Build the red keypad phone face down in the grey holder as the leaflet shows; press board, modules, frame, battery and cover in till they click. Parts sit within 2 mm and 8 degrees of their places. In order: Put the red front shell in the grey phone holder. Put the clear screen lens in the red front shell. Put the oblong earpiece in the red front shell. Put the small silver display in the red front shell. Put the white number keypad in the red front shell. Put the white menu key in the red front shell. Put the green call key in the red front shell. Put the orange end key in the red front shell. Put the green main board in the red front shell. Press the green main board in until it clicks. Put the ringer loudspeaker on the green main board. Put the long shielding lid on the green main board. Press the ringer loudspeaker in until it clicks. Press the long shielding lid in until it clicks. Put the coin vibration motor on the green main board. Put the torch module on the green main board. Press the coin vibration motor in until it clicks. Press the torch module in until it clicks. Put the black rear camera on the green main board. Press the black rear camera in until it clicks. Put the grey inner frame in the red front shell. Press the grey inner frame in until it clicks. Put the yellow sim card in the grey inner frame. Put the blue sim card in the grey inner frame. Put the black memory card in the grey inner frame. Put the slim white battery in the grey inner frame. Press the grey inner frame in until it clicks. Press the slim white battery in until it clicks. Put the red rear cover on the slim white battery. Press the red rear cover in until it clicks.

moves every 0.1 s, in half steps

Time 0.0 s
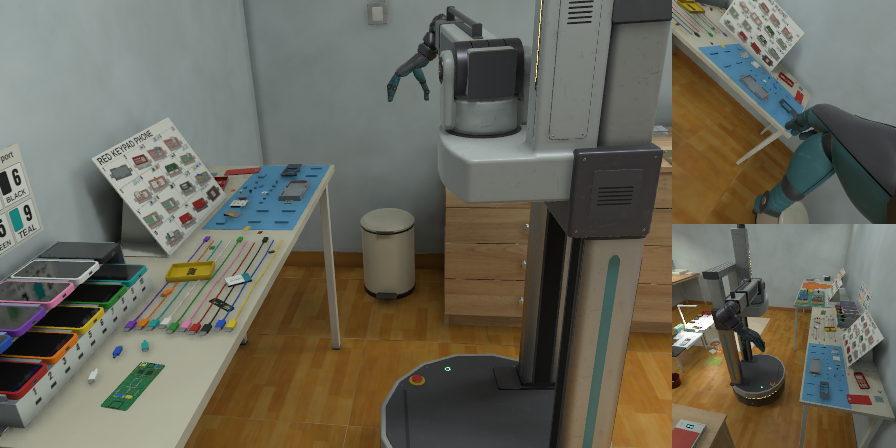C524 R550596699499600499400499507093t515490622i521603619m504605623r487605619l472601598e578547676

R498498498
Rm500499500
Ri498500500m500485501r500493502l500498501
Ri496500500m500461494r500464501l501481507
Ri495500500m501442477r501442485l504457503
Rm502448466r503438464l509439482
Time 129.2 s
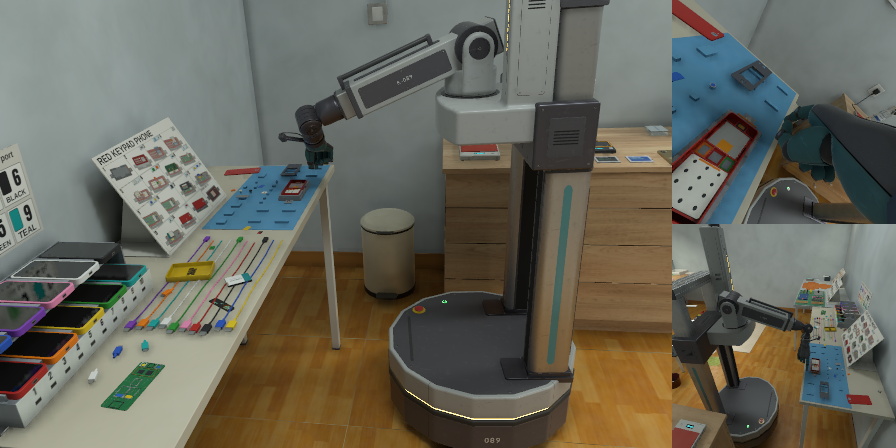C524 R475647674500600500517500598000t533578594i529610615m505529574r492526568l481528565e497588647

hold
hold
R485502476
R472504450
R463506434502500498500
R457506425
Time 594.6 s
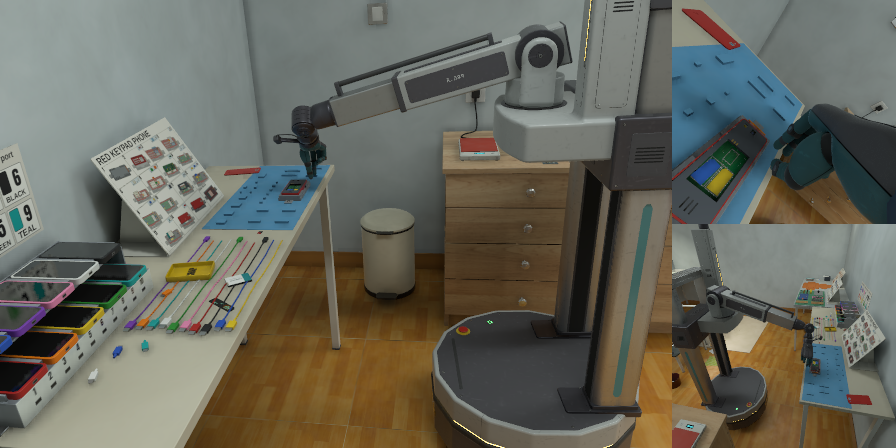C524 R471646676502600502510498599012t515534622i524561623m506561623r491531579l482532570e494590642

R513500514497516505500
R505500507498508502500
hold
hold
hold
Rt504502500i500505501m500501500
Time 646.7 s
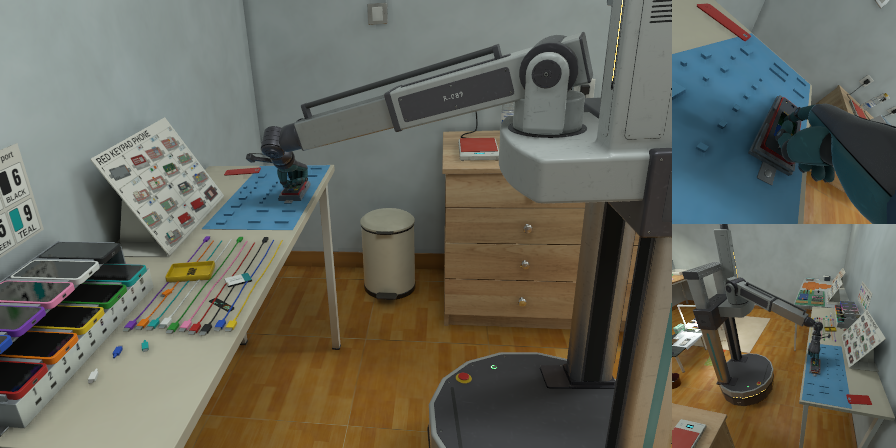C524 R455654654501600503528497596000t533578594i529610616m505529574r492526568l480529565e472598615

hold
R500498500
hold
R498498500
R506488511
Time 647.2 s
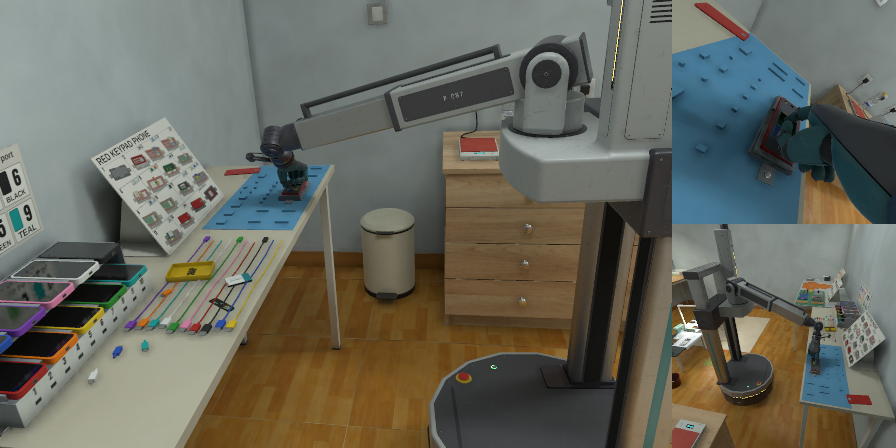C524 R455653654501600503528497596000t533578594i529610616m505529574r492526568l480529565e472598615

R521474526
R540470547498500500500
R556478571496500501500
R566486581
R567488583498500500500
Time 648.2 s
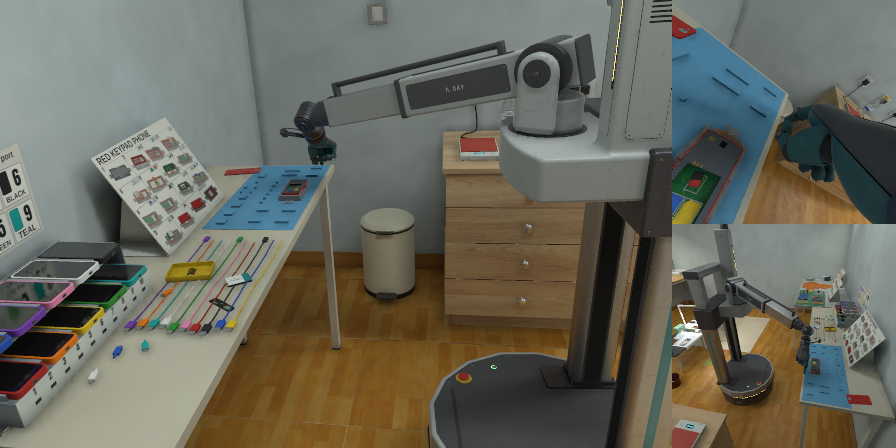C524 R477645681500600500528500596000t533578594i529610616m505529574r492526568l480529565e492590639

hold
hold
hold
R484502479500496500500
R467504457500490500500
R456506441502486498500
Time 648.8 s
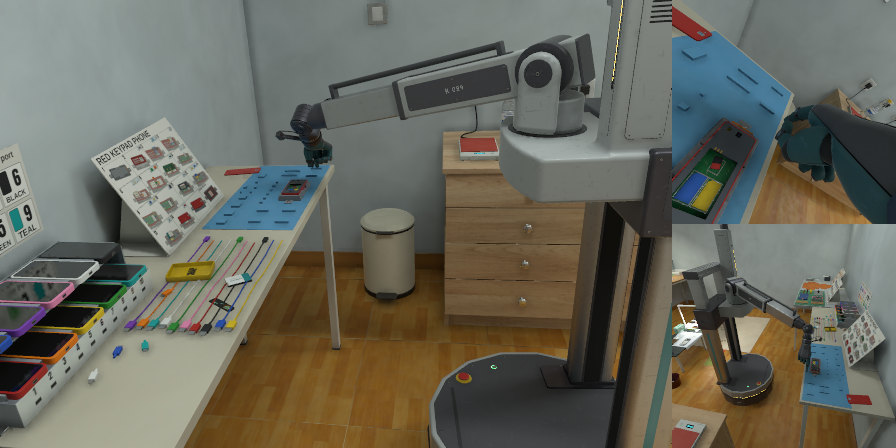C524 R473646675500600500523499597000t533578594i529610616m505529574r492526568l480529565e490590635

R450508432502486498500
R448508429502484500500
R450510430502484502500
R456514439502486500500
R462520452500488500500
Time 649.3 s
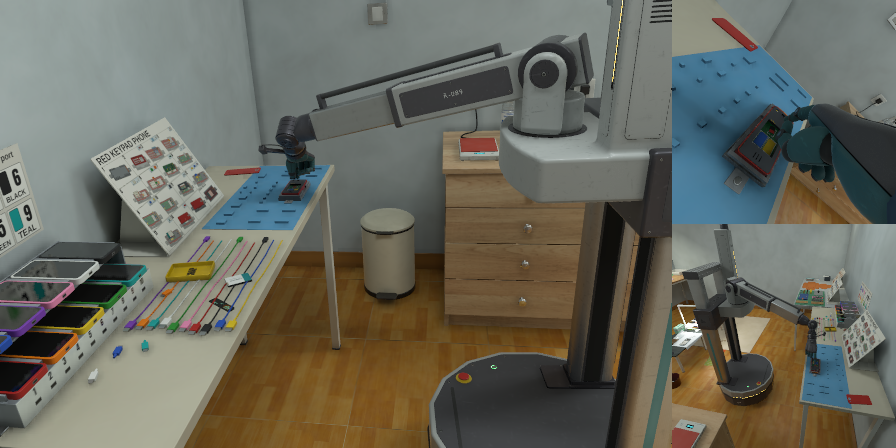C524 R460649657501600503509497600000t533578594i529610616m505529574r492526568l480529565e483593618

R479524474
R494524491
R500518498
R498512500500502500500
R492506500500510500500
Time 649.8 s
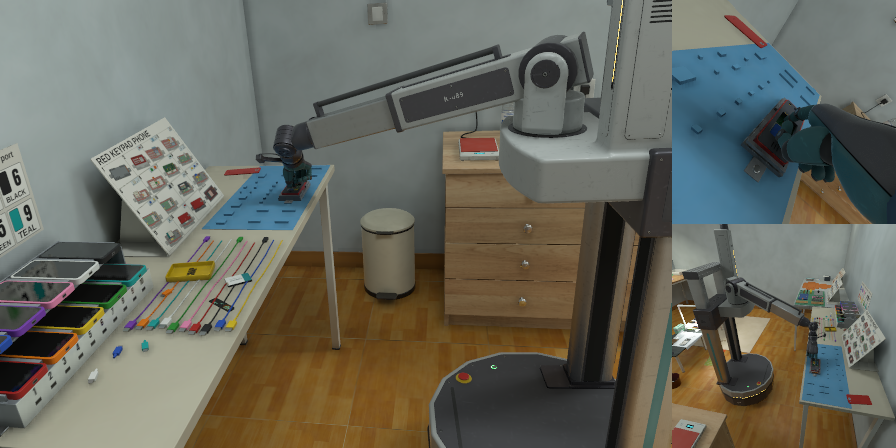C524 R458654655501600503510497599000t533578594i529610615m505529574r492526568l480529565e481598615

R487502498500520500500
R484502499500530500500
R482502501500534500500
R484502501500528500500i501499500
R488502500500522498500
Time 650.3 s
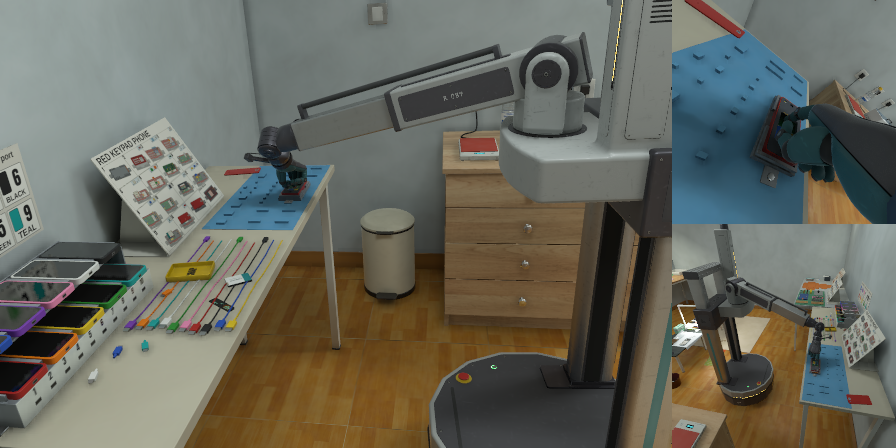C524 R454654655501600503535496594000t533578594i529611615m505529574r492526568l480529565e470598616

R491500498500518498500
R493500497498514500500i500498501
R493500497498514500500i499500501
R494500499500512500500i499499501
R496502501500510500500
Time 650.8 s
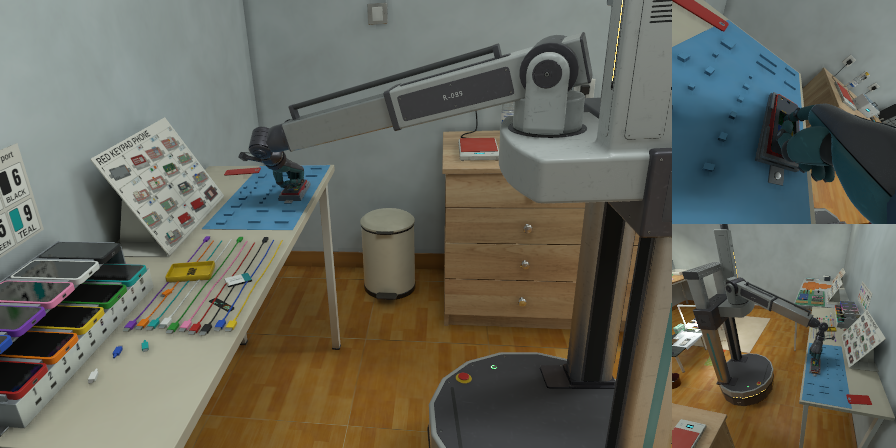C524 R452654654502600503547496588000t533578594i529611615m505529574r492526568l480529565e464599617

R497502505500510500500
R495502507498508500500
R493502505498508500500i499499501
R493500503500508500500
R493502503500508500500
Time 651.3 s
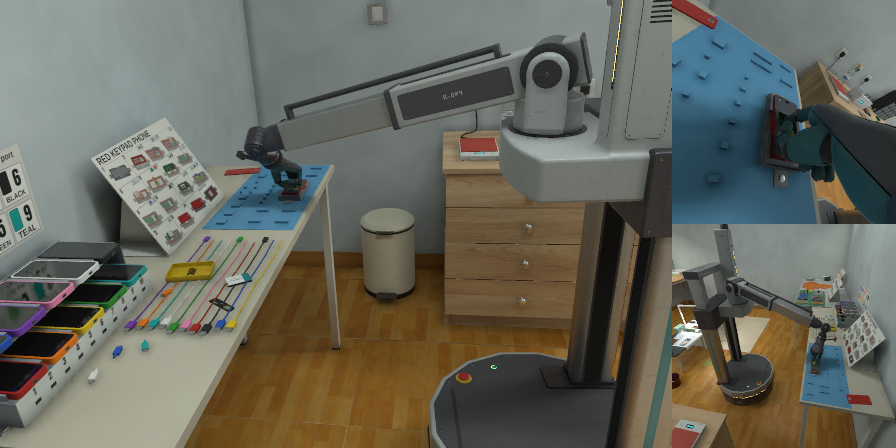C524 R451654655502600503554496584000t533578594i528610616m505529574r492526568l480529565e461599619

R492502501498508500500i500497501
R492502500498508500500i500496501
R493502497500508498500
R495502497500508500500i501499500
R498502500498508500500i501500500
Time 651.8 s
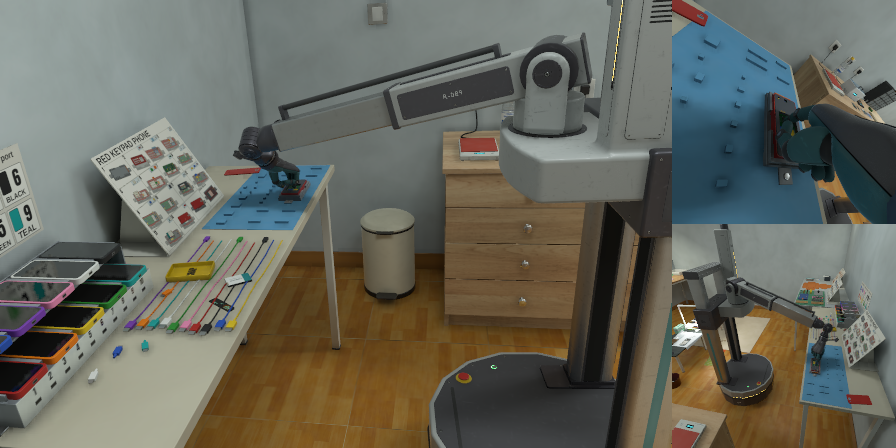C524 R450654655502600503561496579000t533578594i529609616m505529574r492526568l480529565e457599620

R500502502498506500500
R502502502500496500500
R504502501500490500500
R504500501498492500500
Ri500500499
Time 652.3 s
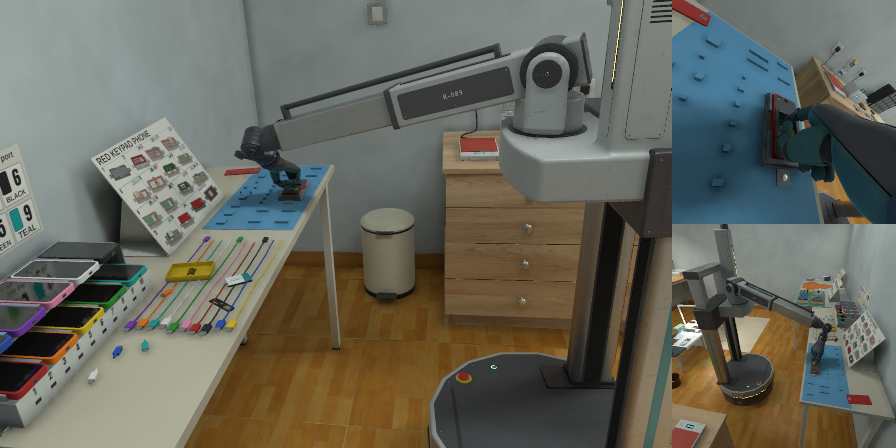C524 R450654655502600502558497581000t533578594i529609616m505529574r492526568l480529565e458599620

R498498500i500501499
R500494502
R517480513
R539468525
R565472541498500500500
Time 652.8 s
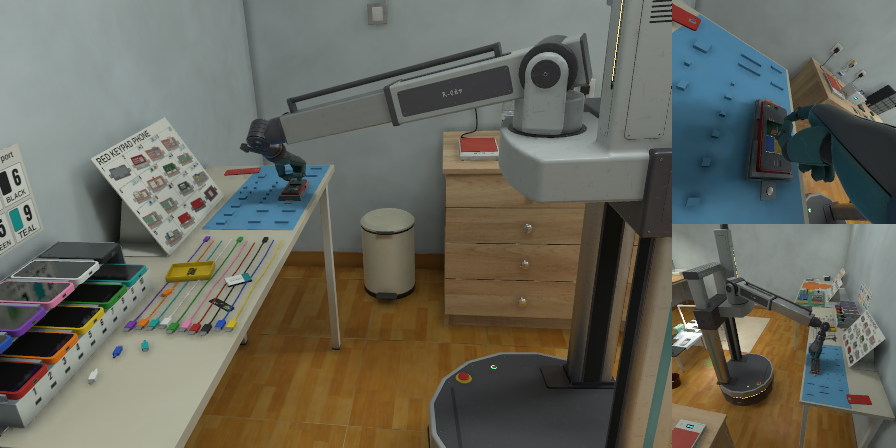C524 R456649659502600502558497582000t533578594i529610615m505529574r492526568l480529565e462595622

R582480554498500502500
R588484556498500502500
R586486555498500500500
R567490544498500500500
R546494530
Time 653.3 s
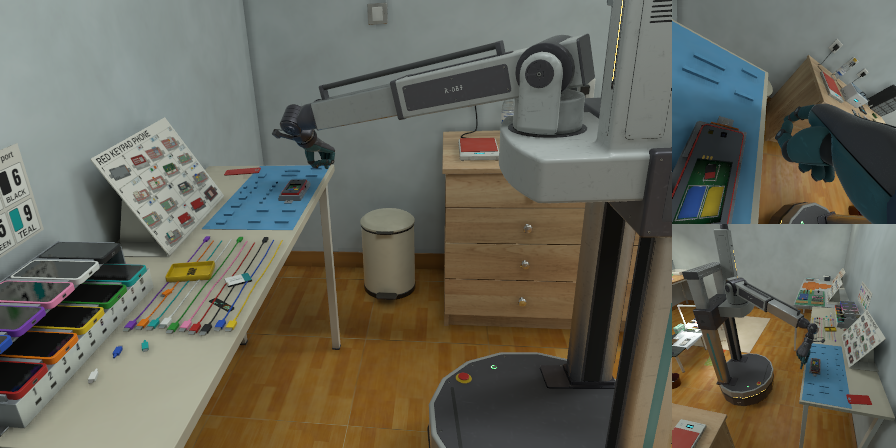C524 R478646673500600499558500582000t533578594i529610615m505529574r492526568l480529565e484590634

R523496516
hold
R500500500500500500500
hold
R495502497500498500500
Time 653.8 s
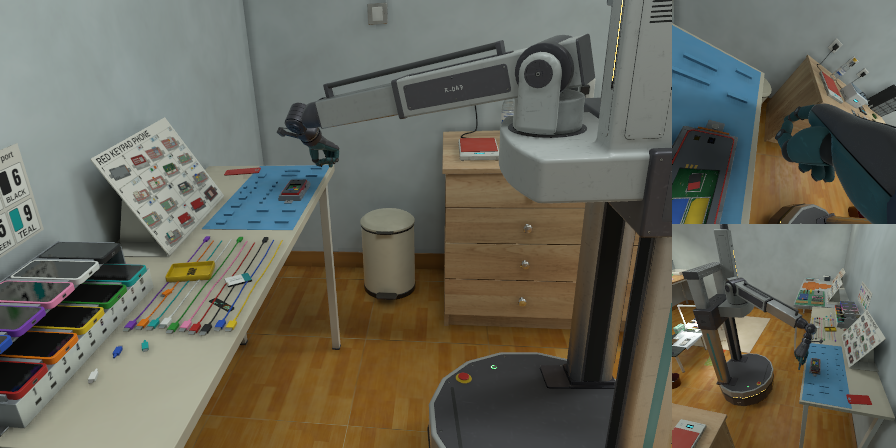C524 R480645674500600499558500582000t533578594i529610615m505529574r492526568l480529565e487589636

R481504485500490500500
R466504470502480498500
R453506456502470498500
R448508451502466500500
R446508451502464500500
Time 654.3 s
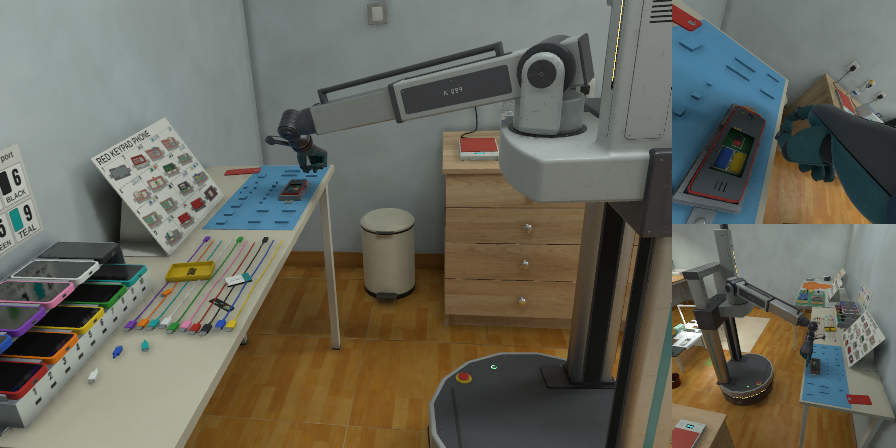C524 R469647664501600501536499593000t533578594i529610615m505529574r492526568l480529565e483591626

R446508453502464500500
R449510457502468502500
R454514462502470502500
R473524477502482500500
R490530492500494500500
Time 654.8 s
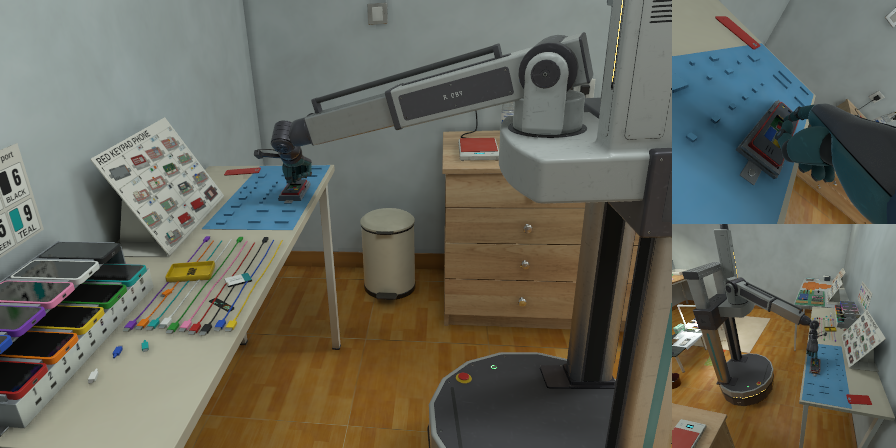C524 R458651655501600504513496599000t533578594i529610615m505529574r492526568l480529565e479595615

R498526500
R500516500500502502500
R496506499500508502500
R491502498500516500500
R490502500500524498500i500498501
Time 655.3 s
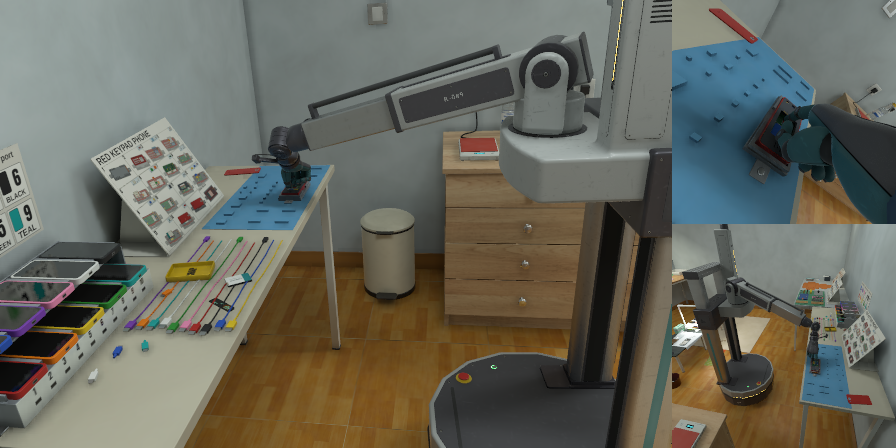C524 R457654655501600504521496598000t533578594i529611615m505529574r492526568l480529565e477598615

R488502500498526500500
R485502499498528500500i499498501
R485502499500528500500i499498501
R486502501500528498500
R488502502498526498500i499497502
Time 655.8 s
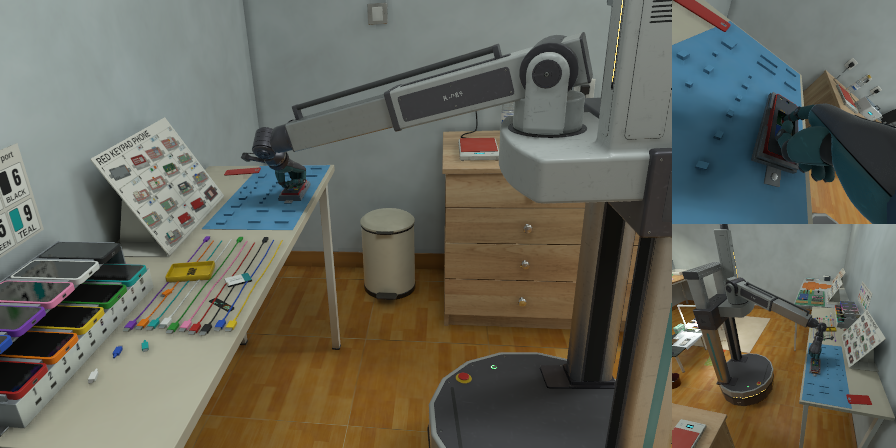C524 R454654655502600503546496589000t533578594i530611615m505529574r492526568l480529565e466599617

R490500502498522500500
R492500501500518500500
Ri498498501
R498500500498502500500
hold
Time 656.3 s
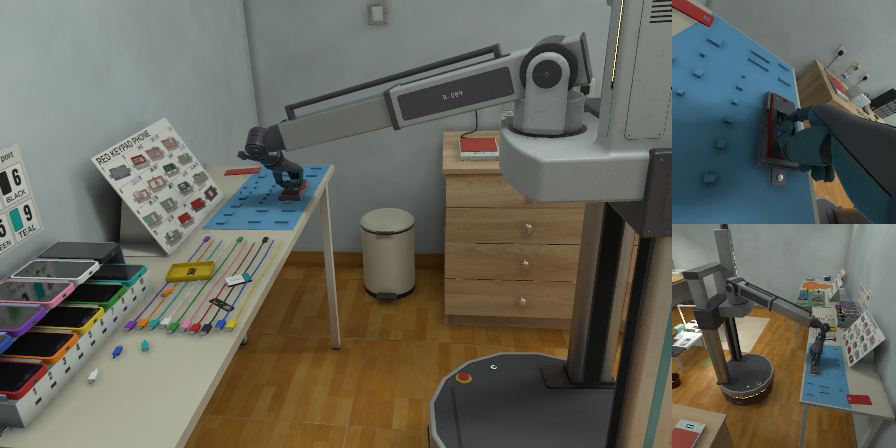C524 R452654655502600503555496584000t533578594i529610616m505529574r492526568l480529565e461599618

hold
R500500500i499500500
R502496502
R517482513
R534468528
R559470544498500500500i501500500
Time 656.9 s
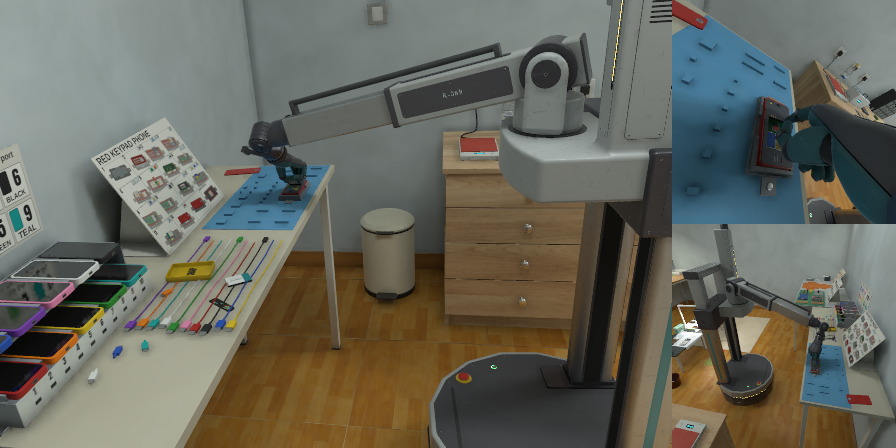C524 R456650658502600503555497584000t533578594i528610616m505529574r492526568l480529565e465595621

R578480558496500503500
R583486563
R579486560498500500500
R564488545
R542492531
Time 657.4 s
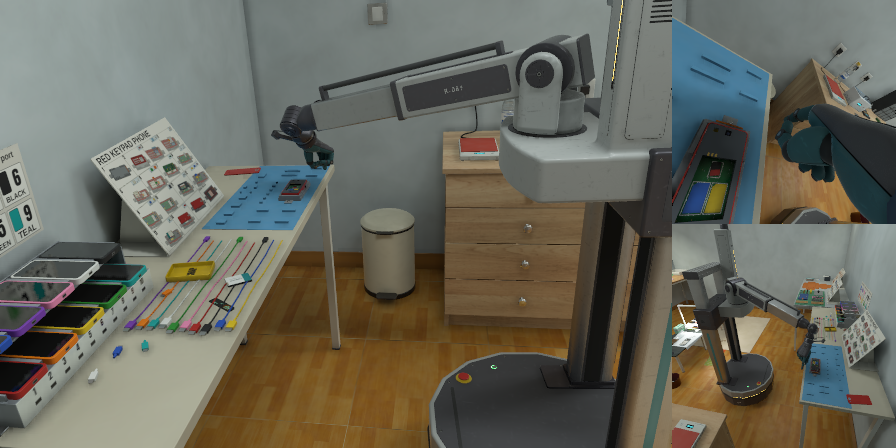C524 R477646673500600500554500584000t533578594i529610616m505529574r492526568l480529565e485590635

R521498516500502500500
hold
R500500500500500500500
hold
R493500497
R473502485502496500500
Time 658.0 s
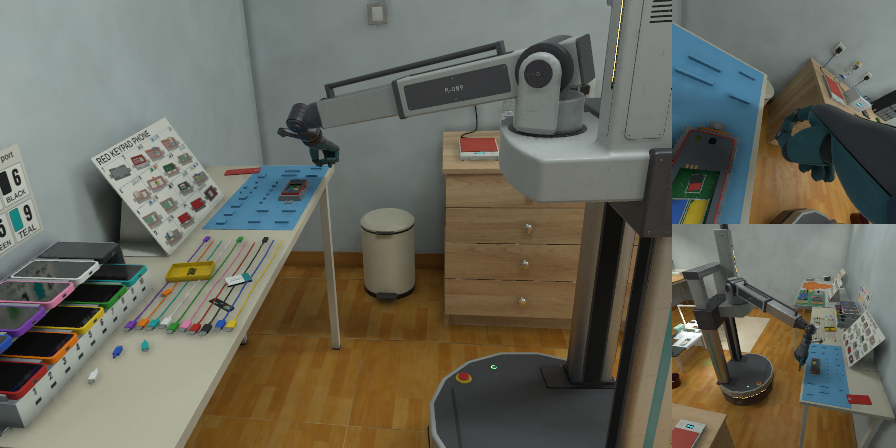C524 R479646675500600500555500584000t533578594i529610616m505529574r492526568l480529565e487590636

R451504469502492498500
R432506454502488498500
R423508450502486500500
R418508446502486500500
R421510448502486500500
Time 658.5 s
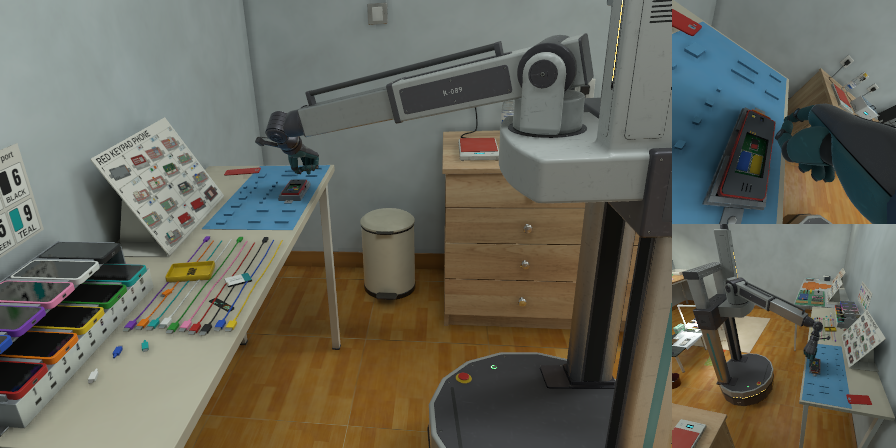C524 R462647663501600502545498589000t533578594i529610616m505529574r492526568l480529565e473592625

R433516456502488500500
R452522471502492500500
R475524484
R493522493
R500514500
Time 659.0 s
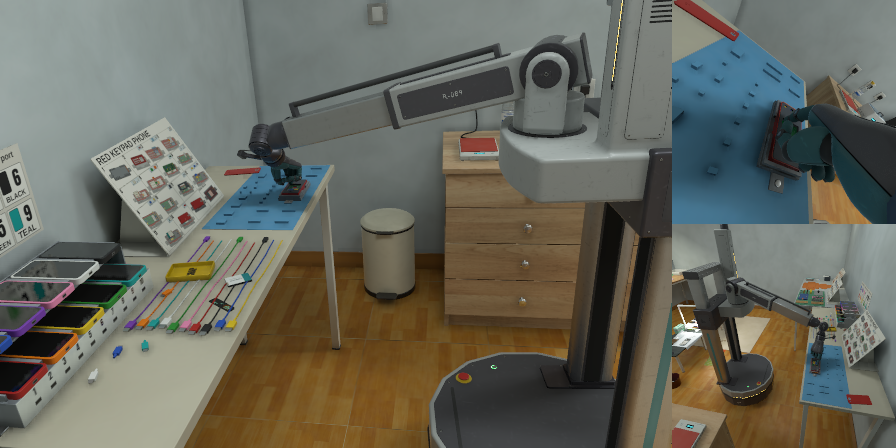C524 R451653656502600503540496592000t533578594i529610616m505529574r492526568l480529565e464597618

R500508500
R500504500500504500500
R500500500500506500500
R500500500500506500500
R502500500500506500500
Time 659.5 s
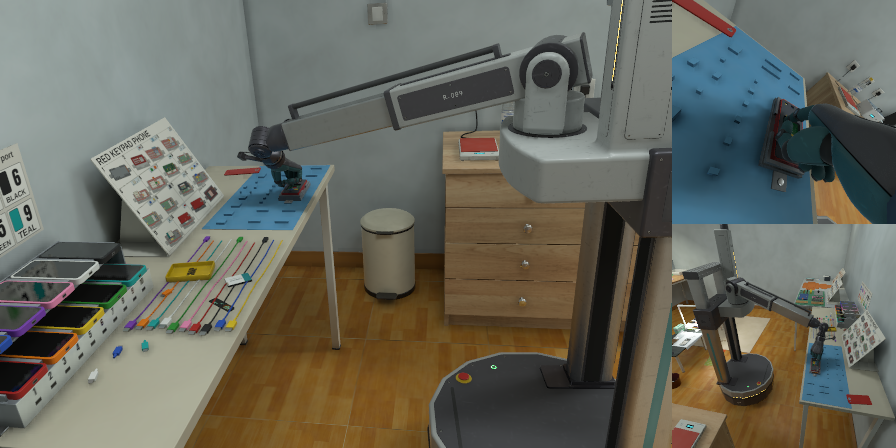C524 R451654656502600503543496590000t533578594i529610616m505529574r492526568l480529565e463598618

R502500500500506500500
R500500502500506500500
R500500502500506500500
R502500500500506500500
R500500498500506500500
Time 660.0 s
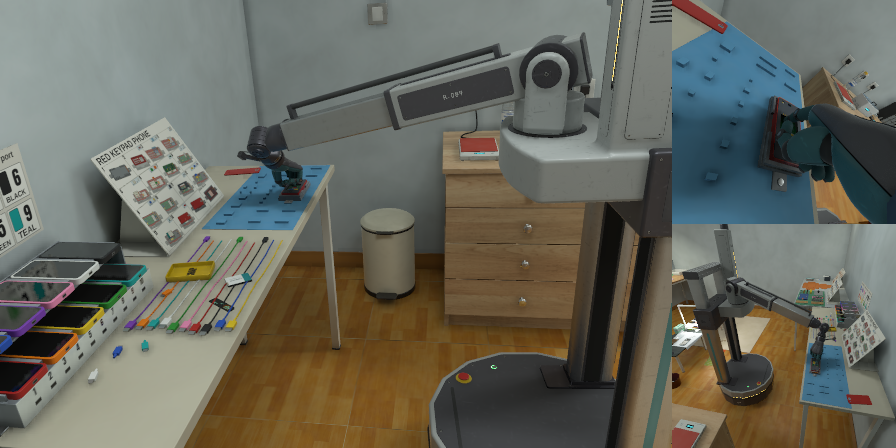C524 R451654656502600503548496588000t533578594i529610616m505529574r492526568l480529565e463598619

R497500496500506500500
R497500496500506500500
R497500496500508500500
R495500497500508500500
R495500497
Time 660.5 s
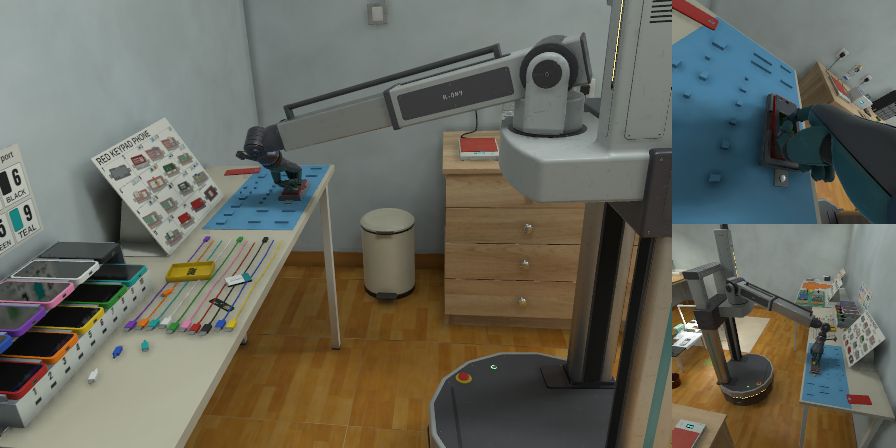C524 R451654655502600503554496584000t533578594i529610616m505529574r492526568l480529565e460599618

R498498498500502498500
hold
hold
R500498500
hold
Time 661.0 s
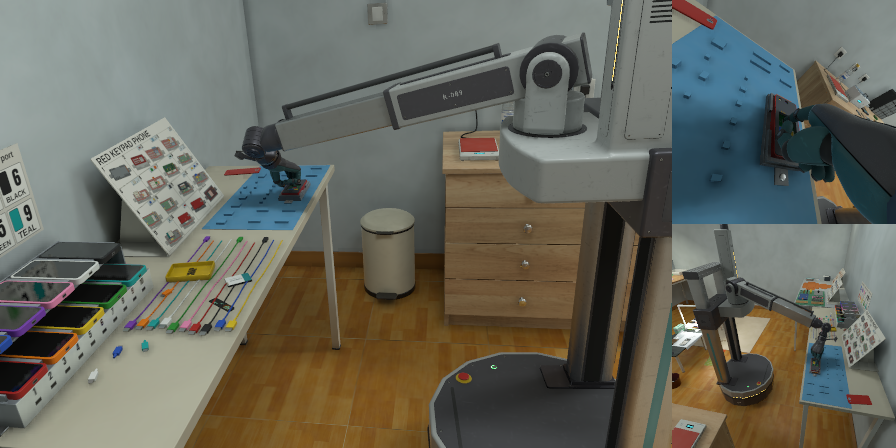C524 R451653655503600503555496584000t533578594i529610616m505529574r492526568l480529565e459598618

R502496502
R512484508
R524472518498500502500
R545476532
R563484543498500500500
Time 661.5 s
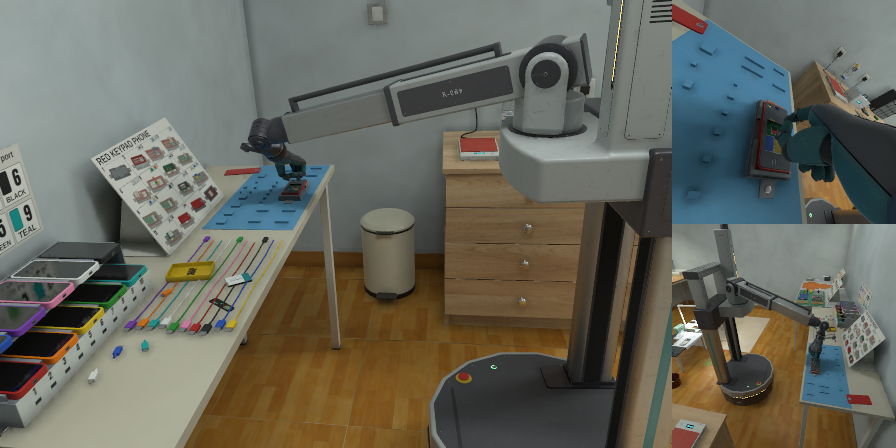C524 R456649659501600502555497584000t533578594i529610616m505529574r492526568l480529565e465594622

R571488550498500500500
R571488550498500500500
R568490548498500500500
R562490545
R547492534
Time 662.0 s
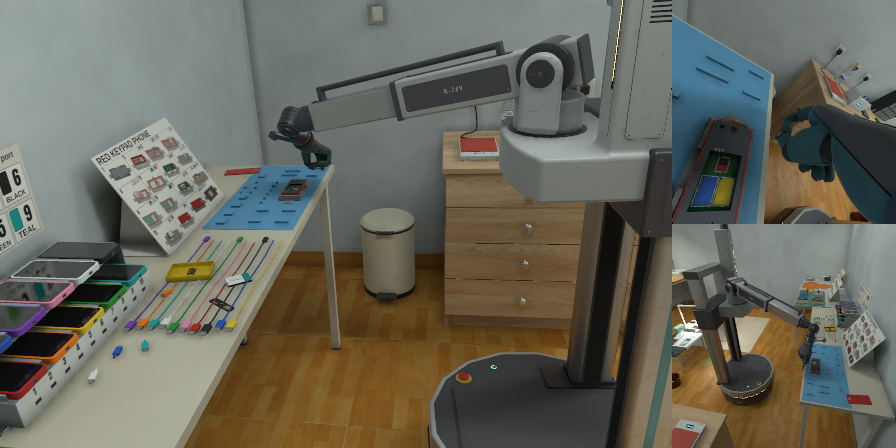C524 R475646672501600500555500584000t533578594i529610616m505529574r492526568l480529565e483590634

R531496523500500500500
R514498512
hold
R500500500
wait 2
Rt499494508i498499500m500500501
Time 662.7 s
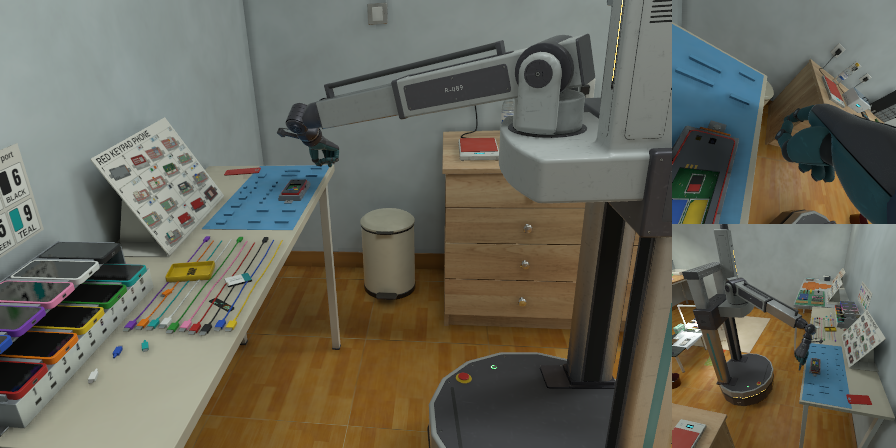C524 R480645675500600500555500584000t533578594i529610616m505529574r492526568l480529565e487590636

Rt496470523i494497501m501502504r500501502
Rt491440529i490495502m501503507r500502504l501501502
Rt487432521i490495502m501506510r500504508l501502504
Rt486438507i493496502m500504507
Rt489462499m500504506l501501502
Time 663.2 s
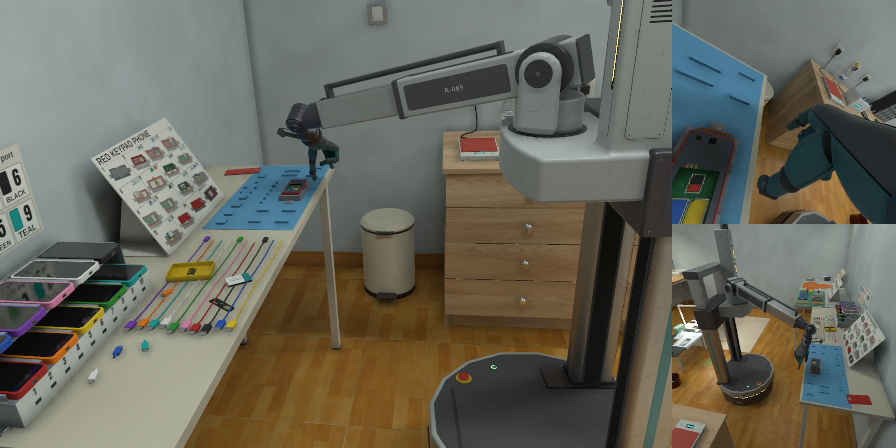C524 R479645675500600500555500584053t519502624i517604618m506534584r492530576l481530568e487590636

Rl501501501
Rm500502502r500502502l501502502
Rt499500499i499498500
Rt500505500i499495502
R498498500t500508500i499493502
Rt500510500i500491503
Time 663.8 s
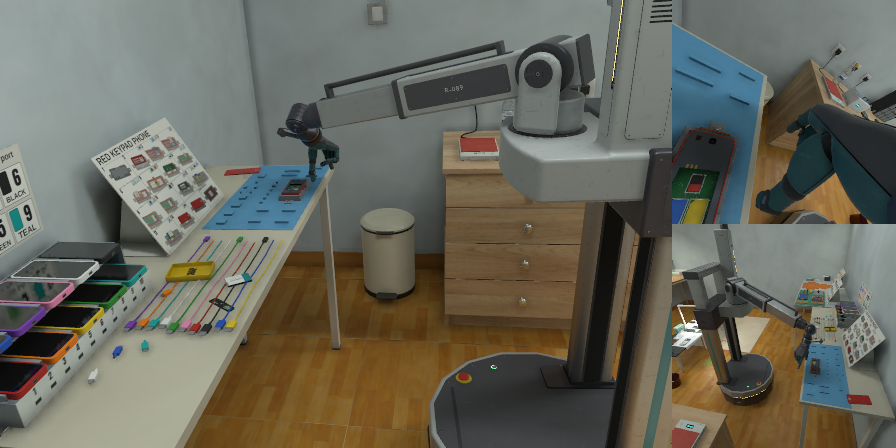C524 R479645675500600500555500584058t515495622i515599620m506536587r492532578l482532570e487590636

Rt500510499i500492502
Rt500510493i500492498
Rt500511487i500491491
Rt500509487i500490486
Rt501509490i501490486
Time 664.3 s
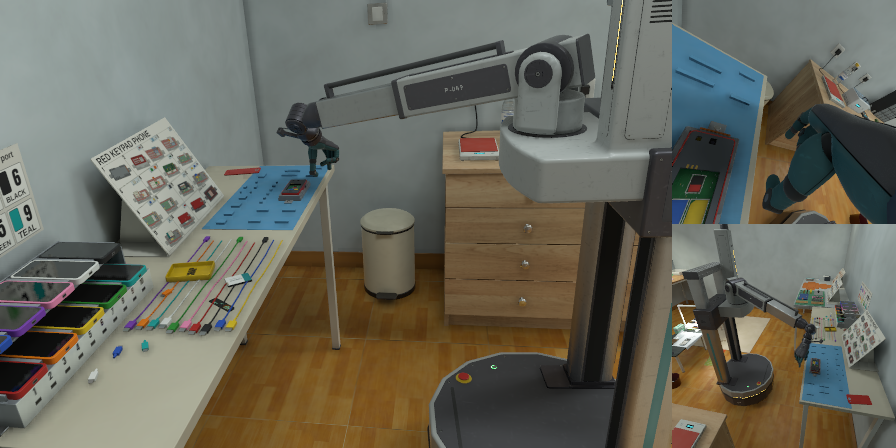C524 R479645675500600500555500584034t515512611i515584614m506536587r492532578l482532570e487590636

Ri501496493
Rt501505497i501496496
Rt500501500i500500499
Rt500503499i500496498m500499497r500499497l501500498
Rt500502499i500499499m500500501r499500500l500501500
Rt500501500m500500501
